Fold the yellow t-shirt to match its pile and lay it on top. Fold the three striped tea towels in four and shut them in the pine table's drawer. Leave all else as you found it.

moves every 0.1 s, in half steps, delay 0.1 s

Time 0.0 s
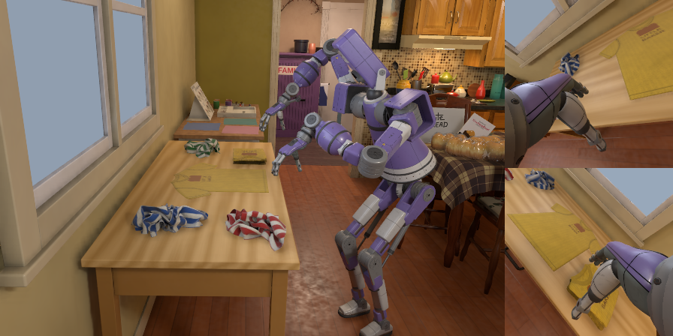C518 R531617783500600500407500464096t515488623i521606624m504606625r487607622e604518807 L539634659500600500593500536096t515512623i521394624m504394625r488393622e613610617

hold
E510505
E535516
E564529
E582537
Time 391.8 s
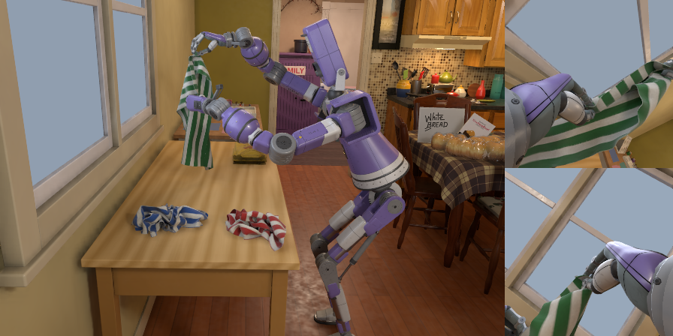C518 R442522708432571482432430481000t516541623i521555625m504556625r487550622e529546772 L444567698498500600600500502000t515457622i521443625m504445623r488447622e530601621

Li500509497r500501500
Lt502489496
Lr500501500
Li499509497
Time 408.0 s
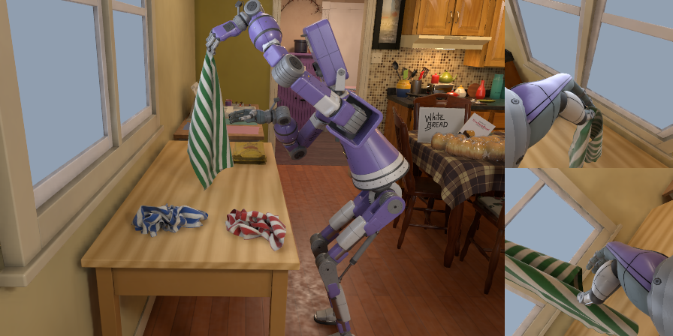C518 R485591716427509432432500573053t515513624i521581626m504581625r487582622e560641776 L460516688453574549567494574000t515457623i521444625m505446624r488449622e534533644

hold
hold
R502502516504496498500t500501500i500499500m500499500r500499500 L514500504496502498500
R502504534510490494500t500502500i500498500m500498500r500497500 L528500506492504496500e510490492
R504508556516484490500t500505500i500497500 L546502512486506496500
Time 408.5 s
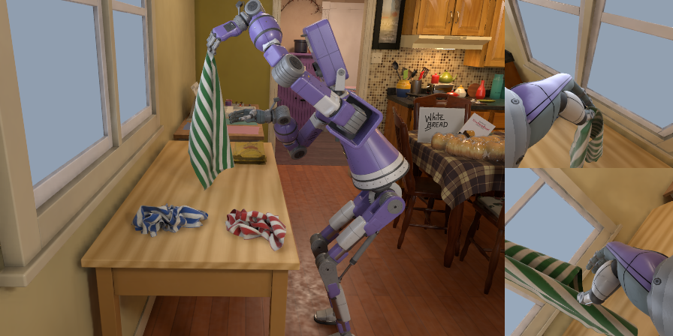C518 R485591718428511431431499572052t515513624i521580626m504580625r487581622e561641777 L461516689454575548568495573000t515457623i521444625m505446624r488449622e534533644

R506508568518478486500t500502500m500498500 L556508514482506496500
R508510574520476484500t500503500i500498500r500499500e543424626 L560514514480508496500
R508510570522476484500t500508499i500495499m500497499r500498500e549412620 L558518514478508496500
R506514564522476484500t500502500i500498500m500499500e551408602 L552520512478508494500
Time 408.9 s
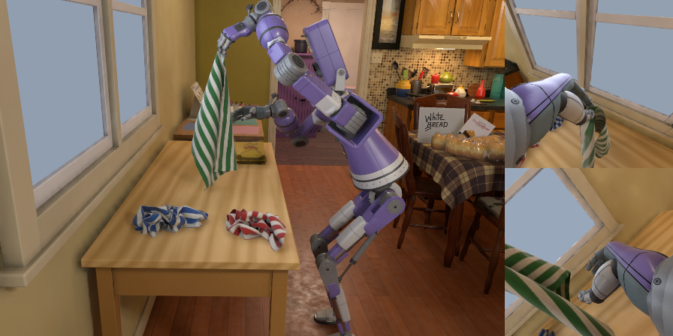C518 R486594731441527424421498561046t515517624i521577626m504578625r487579622e567630798 L473518691458581540571502570000t515457623i521444625m505446624r488449622e536532641

R506514558522476484500t500506500i500496500m500497500r500497500e549406586 L548524512478508494500
R506514550520476484500t500499500i500500501m500500501e544408570 L542528510480508494500
R506512542520476486500t500498500m500499500e536410554 L538528512480508496500e506494492
R506514536524478488500i500501500 L532532510480510498500e508492488
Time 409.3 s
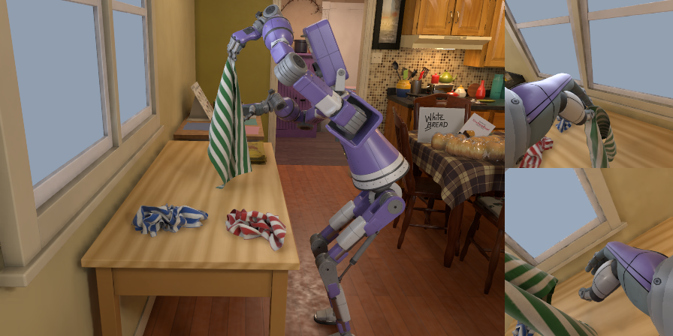C518 R488598743460546421410499544040t515521624i521575626m504576625r488576622e578607819 L483524694463588528576511564000t515457623i521444625m505446624r488449622e536531639

R508516530526478492500m500499500 L530536510480512500500e506496484
R508518526528478494500 L528546508478512502500e502504480
R508518526526480496500 L526552508478512504500e506500476
R510520524528480496500 L524562510478514504500e504504476
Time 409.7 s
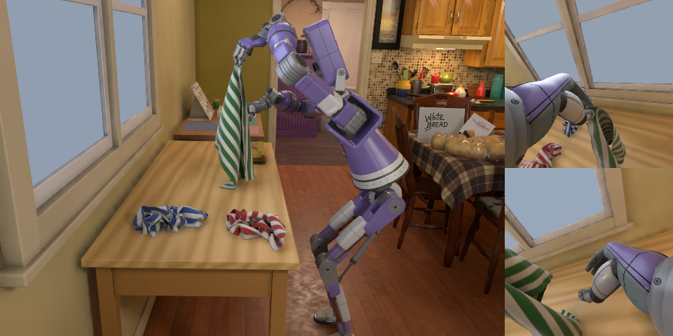C518 R490602749474562426405496530041t515519624i521575626m504575625r488576622e582595824 L489533695463591517580522555000t515457623i521444625m505446624r488449622e538531635

R510522520528480496500 L524564508480512506500e500510478
R508522516528480496500 L522570508480512506500e502506480
R506522514528478494500 L518574506480512504500e502504482
R506520510528478496500 L514574506480514504500e496510488
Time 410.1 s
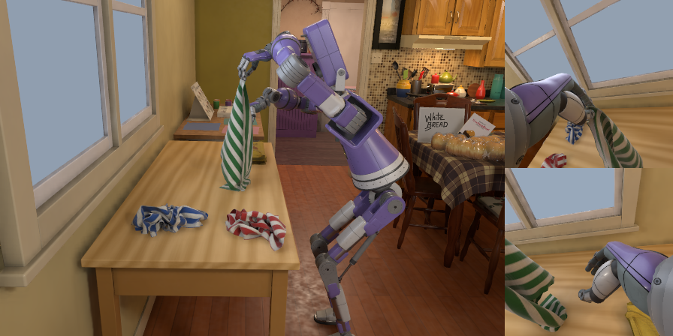C518 R492606753485575435402494516041t515519624i521575626m504575625r488576622e582592825 L493546696460591509583532545000t515457623i521444625m505446624r488449622e538532632

R504522506528480496500 L510574504480514504500e490518492
R502522502530480498500 L504572502484512502500
R498518498528478500500 L500570500488510500500
R496518494528478504500 L490570494492508498500
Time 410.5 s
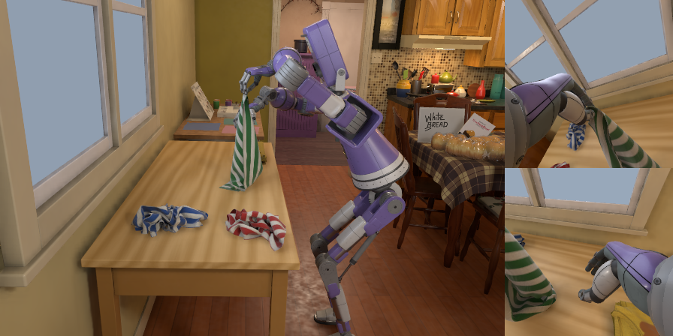C518 R493611754496588452400494498041t515519624i521575626m504575625r488576622e576596822 L495563697459591500586539532000t515457623i521444625m505446624r488449622e535537629

R496518490526480506500 L482570488496506498500
R496518486526480506500 L472570482498506498500e488538474
R496516482526480506500 L468570480498506498500e492536472
R496516480526478506500 L464570476498506496500
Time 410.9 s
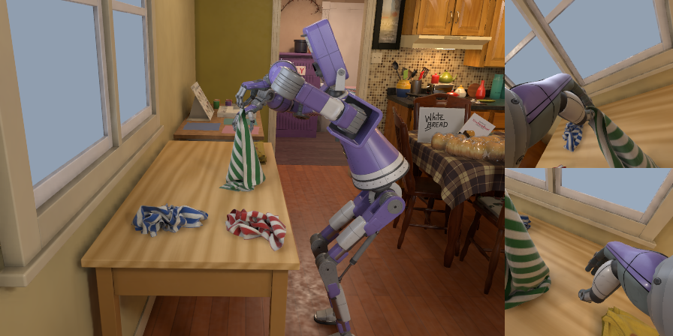C518 R493615753498595469402492482041t515519624i521575626m504575625r488576622e570599819 L490577694460592500588539527000t515457623i521444625m505446624r488449622e533544625

R496516480524478506500 L460568474496506496500
R494514482524480506500 L458564474496506498500
R494514480524482506500 L458564474498506498500
R496514480524480506500 L458564472498506498500
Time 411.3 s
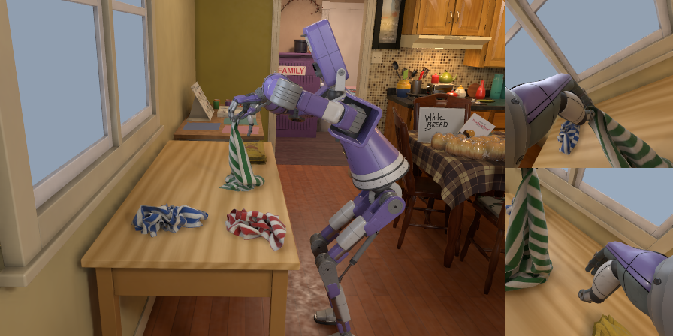C518 R492619749497599486406492467041t515519624i521575626m504575625r488576622e563602815 L482591688462593499590537522000t515457623i521444625m505446624r488449622e531554619

R496514480522480504500 L458564472498506498500
R496514482516480504500 L458564472498506498500
R496512484510482502500 L460566474
R496512486504484502500 L460564474500504500500
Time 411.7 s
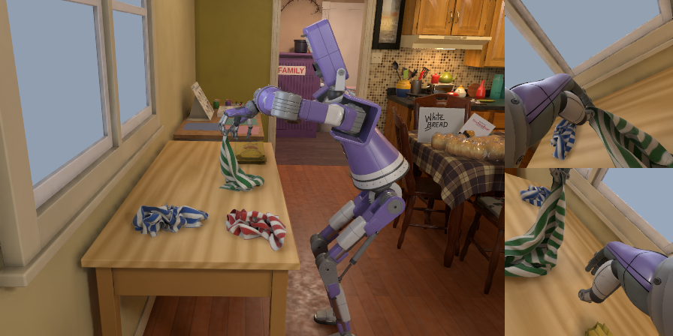C518 R491621746495600497412495453041t515519624i521575626m504575625r488576622e558603812 L473604682464593499591536519000t515457623i521444625m505446624r488449622e532563614

R496512484500484500500 L458566472500504500500
R498514484498484500500 L456562470500504498500e504532486
R498512484500482500500 L456562472e502530490
R496510484500482500500 L456560472498502500500e502530490
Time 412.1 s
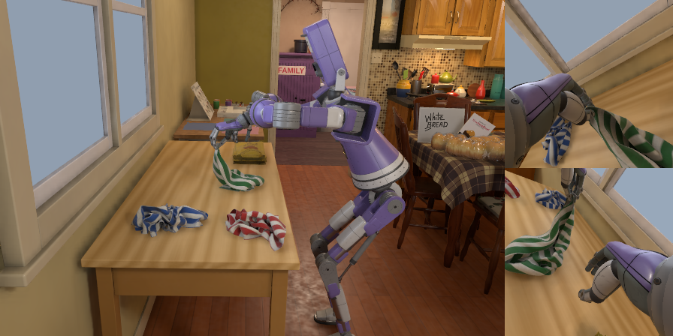C518 R490624743495600497418495443041t515519624i521575626m504575625r488576622e557605811 L464617677465594500592535516000t515457623i521444625m505446624r488449622e532570611

R496510484500484500500 L456562470498502500500e502530492
R496508484500484500500 L454558468498504500500
R498512484500484500500 L454558468
R498510482500484500500 L454558468500504500500
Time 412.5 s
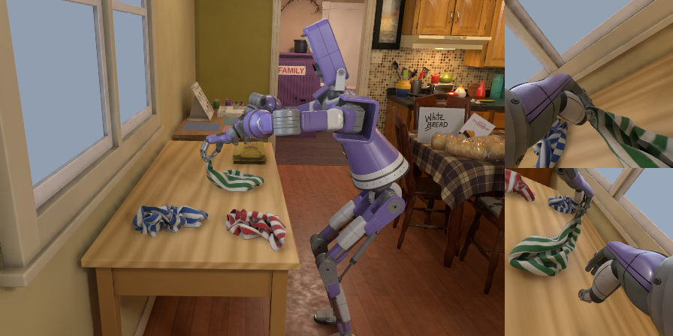C518 R490626740496600497424495435041t515519624i521575626m504575625r488576622e556606809 L456628671465594499593535514000t515457623i521444625m504446624r488449622e532574610

R496508482500484500500 L452556470500504500500
R496506482500484500500 L450556468e496524508
R498508482500484500500 L452554468498502498500
R498506486500486500500 L460542472
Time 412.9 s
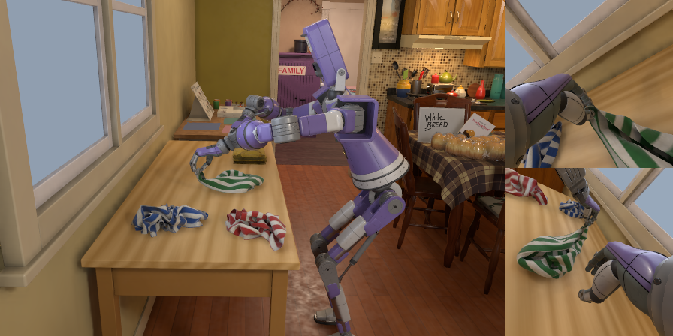C518 R489628736496600497434495425041t515519624i521575626m504575625r488576622e553607806 L445641664466594499593534511000t515457623i521444625m504446624r488449622e531582612

R500504490500490500500 L472532480500502500500
L484516490
hold
R500500500
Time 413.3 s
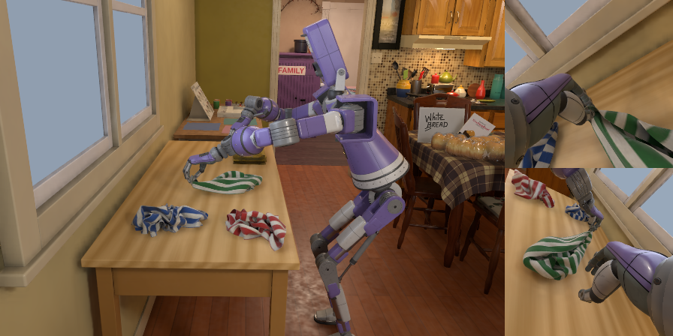C518 R489628734496600496437495423041t515519624i521575626m504575625r488576622e552608806 L441646661466594500594534510000t515457623i521444625m504446624r488449622e531584613

hold
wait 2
R504500494498504502500
R508502488494512506500
R512502480492520510500
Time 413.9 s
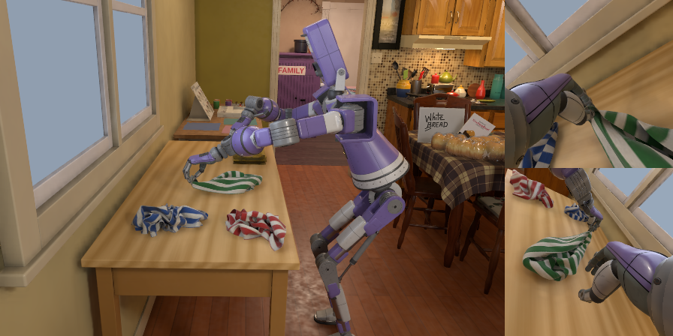C518 R489628733495600495434493425041t515519624i521575626m504575625r488576622e553608806 L441646661466594500594534511000t515457623i521444625m504446624r488449622e531584613

R516502474492524514500i500499500
R518504468490526514500i500499500
R518506466490528516500i500500499
R516508466490528514500i500501500
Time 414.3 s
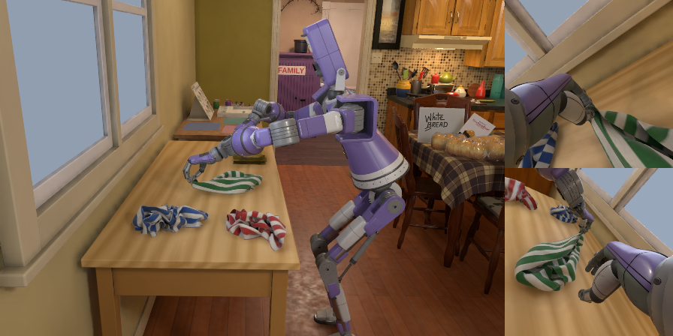C518 R492629727483598490423481439041t515519624i521574625m504575625r488576622e556613806 L441646661466594500594534511000t515457623i521444625m504446624r488449622e531584613

R516508464490528514500i501500500r500499500
R514510464490528514500t500501501i500500501m500499500
R514510462490528516500t500501500i500499500
R514512460490528516500
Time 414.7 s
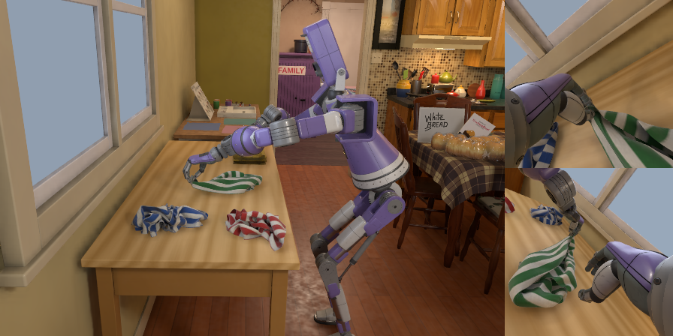C518 R495631719471595488415468458040t515519624i521574626m504575625r488575622e557622800 L441646661466594500594534511000t515457623i521444625m504446624r488449622e531584613

R512514460492526516500
R512518456494524518500e502552446
R512520454498518522500e506550444
R510526452504512524500e512548448
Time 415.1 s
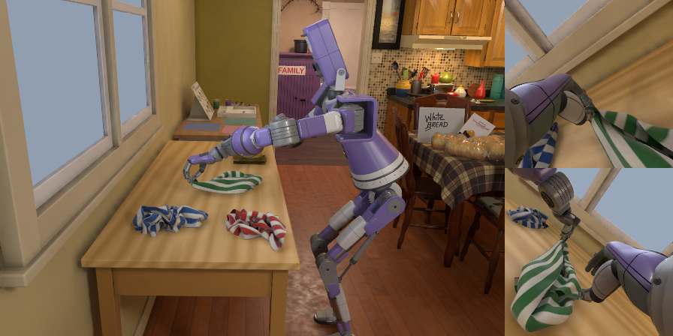C518 R497634711457590489414456473039t515520624i521574625m504574625r488575622e558633789 L441646661466594500594534511000t515457623i521444625m504446624r488449622e531584613

R510538448508508526500e520546448
R510546452510504528500e526540458
R508552458510502526500e530536466
R504556472508502520500e530526480
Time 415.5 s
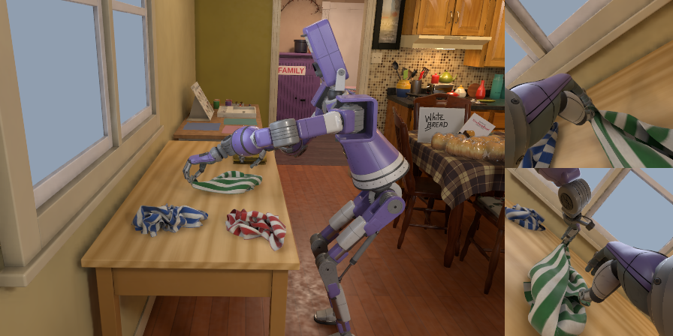C518 R499642701441581496423442474040t515520624i521574625m504574625r488575622e563642780 L441646661466594500594534511000t515457623i521444625m504446624r488449622e531585613

R500560484504502514500e528516492
R496550494
R494538500500500502500
R494520500
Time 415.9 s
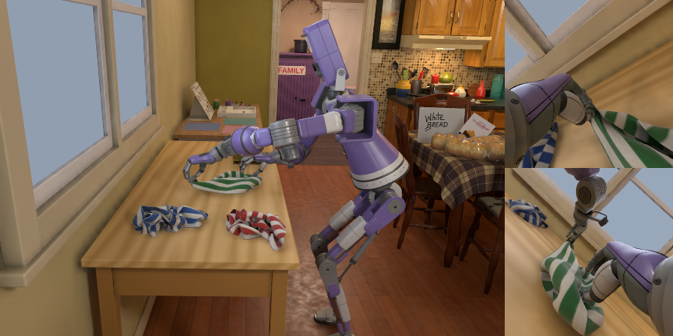C518 R498653699436577498426438473040t515520624i521574625m504574625r488575622e567644778 L441646661466594500594534511000t515457623i521444625m504446624r488449622e531584613

hold
R500500500
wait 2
R494500500
R488500500
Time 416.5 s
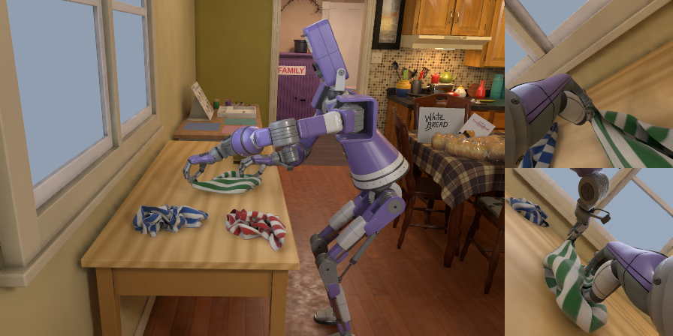C518 R498654699436577498426438473040t515520624i521574625m504574625r488575622e568644779 L441646661466594500594534511000t515457623i521444625m504446624r488449622e531584613

R482500502502500500500
R478500502
R474500500
R474502500500500502500
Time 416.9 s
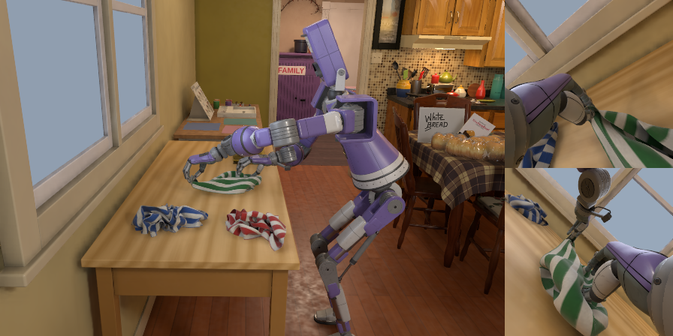C518 R494654699436577499426438473040t515520624i521574625m504574625r488575622e566643778 L441646661466594500594534511000t515457623i521444625m504446624r488449622e531584613

R480502500
R486500500
R492500500
hold
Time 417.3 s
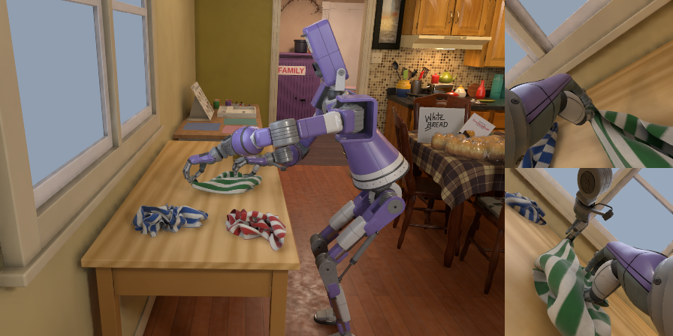C518 R490654699436576499427438473040t515520624i521574625m504574625r488575622e564643777 L441646661466594500594534511000t515457623i521444625m504446624r488449622e531584613

hold
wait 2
R508490502e494496504
R516478504500500498500
R520464506502496496500
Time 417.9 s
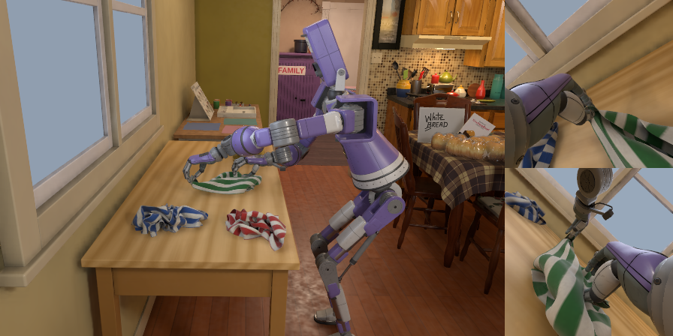C518 R491653699435576499427438473040t515520624i521574625m504574625r488575622e564642778 L441646661466594500594534511000t515457623i521444625m504446624r488449622e531585613

R516460508502490492500
R510460510504482486500
R504466512506476482500t500499500i500501500
R500470514508472482500
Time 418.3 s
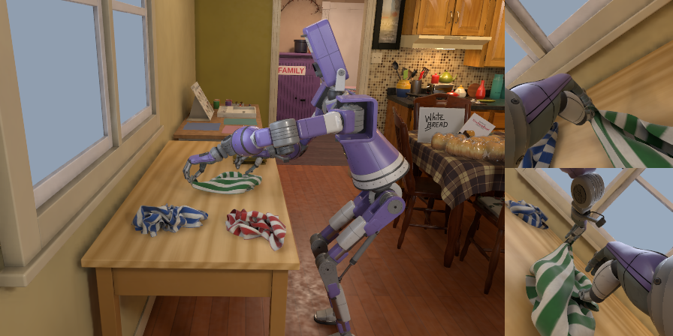C518 R494645701442581495425444465040t515520624i521574625m504574625r488575622e560637784 L441646661466594500594534511000t515457623i521444625m504446624r488449622e531584613

R500472514508472482500m500501500r500501500
R498472516506472480500e466438546
R500476516506474480500e470436544
R498478516506474480500
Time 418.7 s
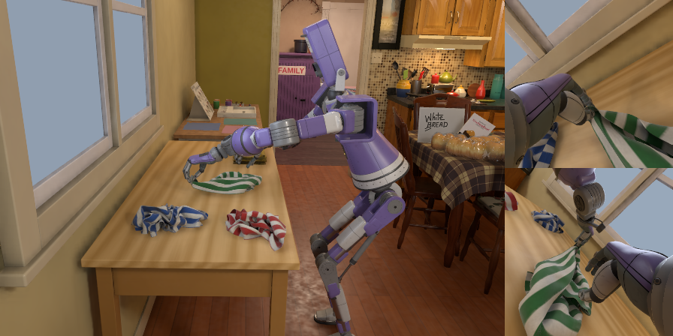C518 R494639704454588489427456447041t515519624i521575625m504575625r488576622e553625793 L441646661466594500594534511000t515457623i521444625m504446624r488449622e531585612

R498480516506472480500
R498482520506472480500
R498482520506472480500t500499500i500501500
R498486522506474478500
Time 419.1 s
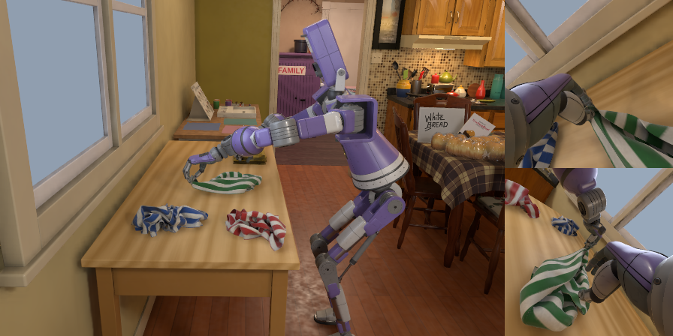C518 R494636707469594487434468432041t515519624i521575625m504575625r488576622e550613800 L441646661466594500594534511000t515457623i521444625m504446624r488449622e531584613

R498488522506474480500m500501500r500501500
R496490522506472480500
R496492522506474480500
R498496518506478484500
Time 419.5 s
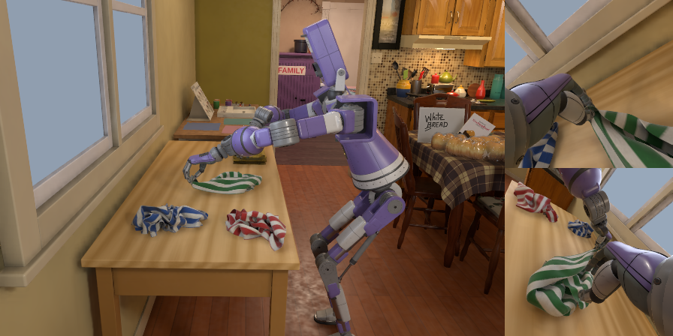C518 R494633712485598487445480419043t515518624i521576625m504576625r487576622e547605803 L441646661466594500594534511000t515457623i521444625m504446624r488449622e531584613

R500498514504484488500
R500500508
R500500504500498496500
hold
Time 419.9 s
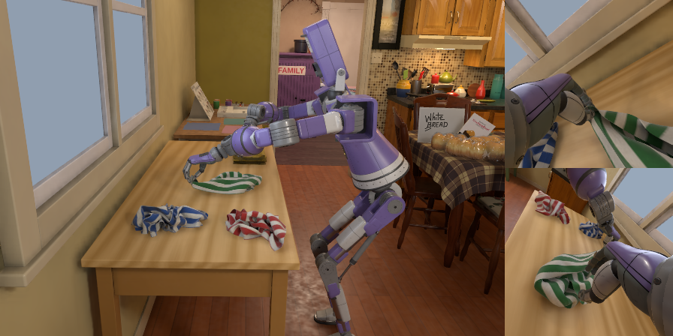C518 R494633714493599488451486414043t515518624i521576625m504576625r487577622e547603803 L441646661466594500594534511000t515457623i521444625m504446624r488449622e531584613

hold
R494504494502492500500
R488510488502484500500
R480522484504476498500 L500500500
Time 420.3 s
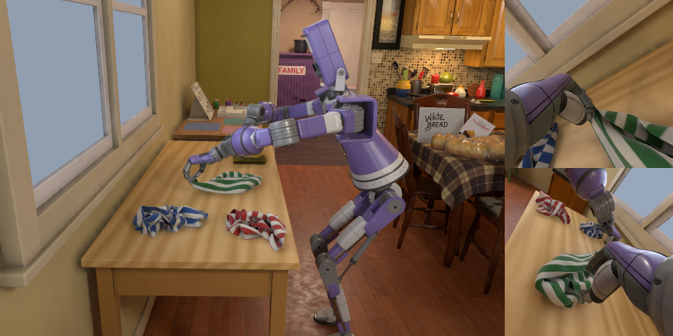C518 R494633714494599488455487412043t515518624i521576625m504576625r487577622e545604802 L441646661466594500594534511000t515457623i521444625m504446624r488449622e531584613

R476530482508470498500
R478538482508466498500
R482542484506466498500
R486548488506470498500
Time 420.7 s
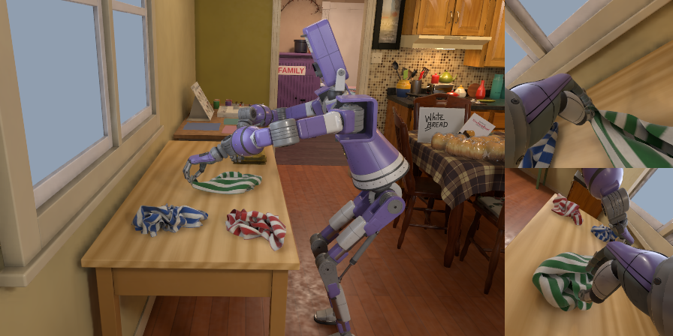C518 R489640711498600492474492404043t515518624i521576625m504576625r487577622e539606794 L441646661466594500594534511000t515457623i521444625m504446624r488449622e531584613

R490552492506474500500e484510470
R492560496504482500500
R494560498502488500500
R498554498500494500500
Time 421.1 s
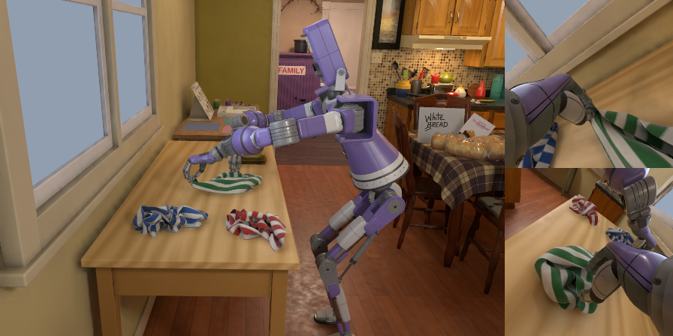C518 R487651709500600495490495401043t515518624i521576625m504576625r487577622e537609788 L441646661466594500594534511000t515457623i521444625m504446624r488449622e531584613

R498536498
R500522500500498500500
hold
hold
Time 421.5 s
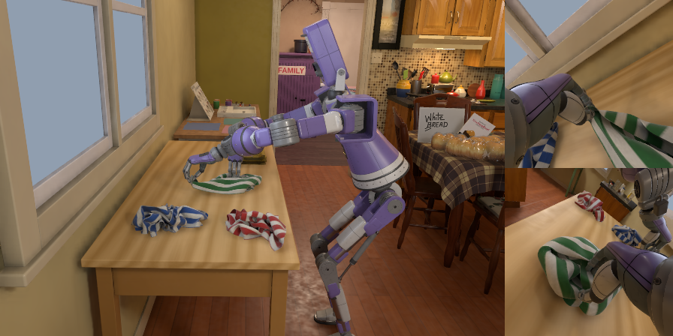C518 R487658709500600495493495400043t515518624i521576625m504576625r487577622e538612787 L441646661466594500594534511000t515457623i521444625m504446624r488449622e531584613

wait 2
Rt500501500i500499500m500498500r500498500
Rm500499500r500494500
Rt501508499i500495499m500497499
Rt501515498i500492499m500496499r500495500
Rt501517497i499491499m500495499
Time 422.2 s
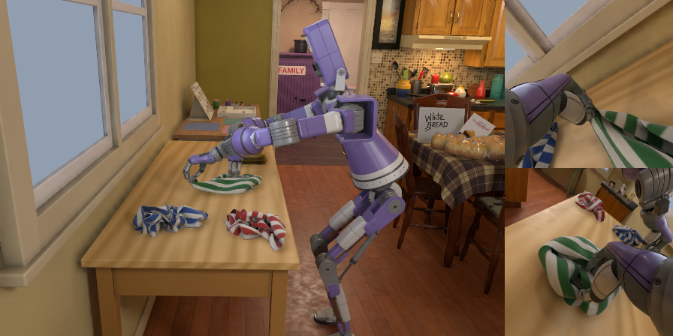C518 R487658709500600495493495400036t515522624i521573625m504574625r488571622e538612787 L441646661466594500594534511000t515457623i521444625m504446624r488449622e531584613

Rt501513497i499492499m500495499r500497500
Rt501509498i500493499m500494499r500496500
Rt500506499i500494499m500495500r500495500
Rm500495500r500495500
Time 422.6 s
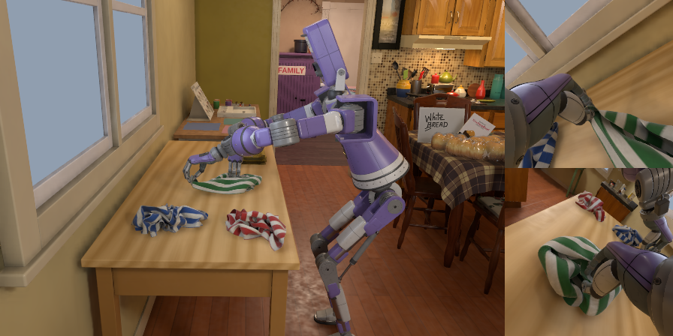C518 R487658709500600495493495400014t517537621i520564624m504568624r488568622e538612787 L441646661466594500594534511000t515457623i521444625m504446624r488449622e531584613

Rt500504500i500496500m500496500r500496500
Rt500504499i500496499m500496499r500496500
Rt500504499i500496499m500496499r500496500
Rt500504499i500496499m500496500r500496499
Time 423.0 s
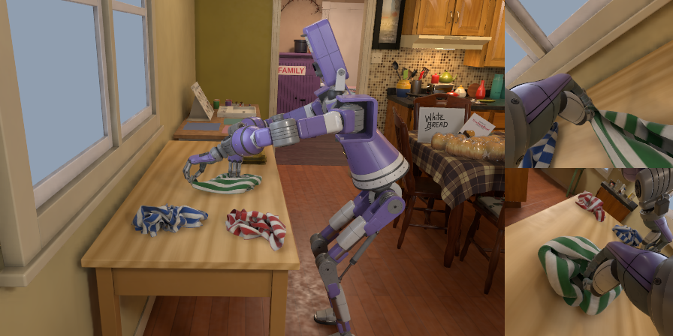C518 R487658709500600495493495400003t516542620i521558623m504562624r488562622e538612787 L441646661466594500594534511000t515457623i521444625m504446624r488449622e531584613

hold
Rt500504499r500498500
Rt500505499i500495499m500498500r500498500
hold
Rt500505499i500494499m500498500r500498500
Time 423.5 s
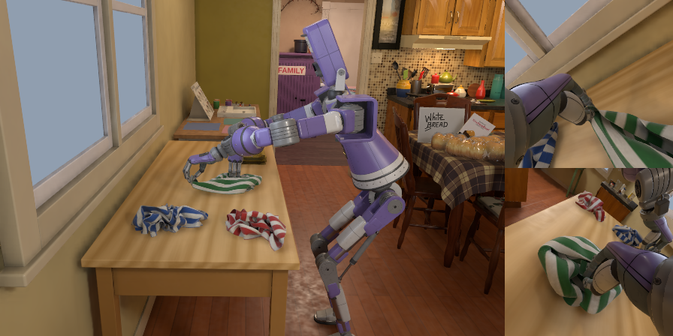C518 R487658709500600495493495400000t516543621i521557624m504558624r488557622e538612787 L441646661466594500594534511000t515457623i521444625m504446624r488449622e531584613

Rt500506498m500498500r500498500
Ri499493498m500497499r500498500
Rt500508497r500498500
Rr500498500
Ri500493498
Rm500498499
R500498500 L500498500
R500484502500502502500i500492497m500497499r500499500 L504488500
